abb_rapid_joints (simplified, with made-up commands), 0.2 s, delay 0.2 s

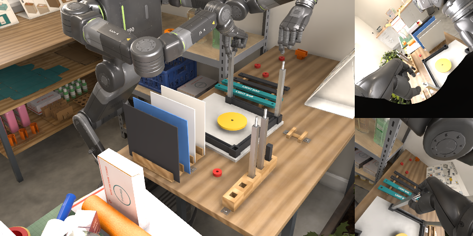R joints 81 2 -77 89 81 -64 -1, 378 189 1031, -1 3 -100, 8 100 3, 2, tips 15 35 124, 16 60 125, 7 45 62, -10 43 56, -22 42 51. L joints 83 12 -21 37 66 -110 -72, 598 177 1113, -1 -1 -100, 3 100 -1, 18, tips 15 -24 124, 15 -70 126, 6 -44 75, -10 -41 66, -21 -40 59. Torso joints 335. Base. Camera 1095 -928 1629, -56 61 -56, 76 65 -5
T_ROB_R: MoveAbsJ [80.8,2.3,-76.9,89.4,80.6,-63.7,-0.6], v10, fine, tool0;
T_ROB_R: g_MoveTo 2.2;
T_ROB_R: Set_thumb [15.2,35.1,124.0];
T_ROB_R: Set_index [15.7,59.6,125.2];
T_ROB_R: Set_middle [6.6,44.9,62.5];
T_ROB_R: Set_ring [-10.2,43.1,55.7];
T_ROB_R: Set_little [-21.8,41.6,51.0];
T_ROB_L: MoveAbsJ [83.2,12.4,-21.3,36.9,66.0,-110.2,-72.3], v10, fine, tool0;
T_ROB_L: g_MoveTo 18.1;
T_ROB_L: Set_thumb [15.1,-23.7,124.1];
T_ROB_L: Set_index [15.4,-69.8,125.5];
T_ROB_L: Set_middle [6.3,-43.8,74.5];
T_ROB_L: Set_ring [-10.1,-40.7,66.1];
T_ROB_L: Set_little [-21.3,-39.5,59.4];
Set_torso [334.7];
Set_base [0.0,0.0,0.0];

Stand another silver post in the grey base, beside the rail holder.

T_ROB_R: MoveAbsJ [79.7,2.4,-77.6,89.4,79.8,-63.0,-0.9], v30, fine, tool0;
T_ROB_R: g_MoveTo 0.0;
T_ROB_R: Set_thumb [18.0,61.2,112.7];
T_ROB_R: Set_index [20.4,34.3,113.8];
T_ROB_R: Set_middle [6.6,44.4,62.7];
T_ROB_R: Set_ring [-10.5,42.6,55.9];
T_ROB_R: Set_little [-21.2,41.1,51.5];
T_ROB_L: MoveAbsJ [83.2,12.4,-21.3,36.8,66.0,-110.2,-72.4], v10, fine, tool0;
T_ROB_L: g_MoveTo 18.0;
T_ROB_L: Set_thumb [15.2,-23.6,124.1];
T_ROB_L: Set_index [15.3,-69.9,125.5];
T_ROB_L: Set_middle [6.1,-43.0,73.9];
T_ROB_L: Set_ring [-10.2,-40.8,65.9];
T_ROB_L: Set_little [-21.0,-39.6,59.4];
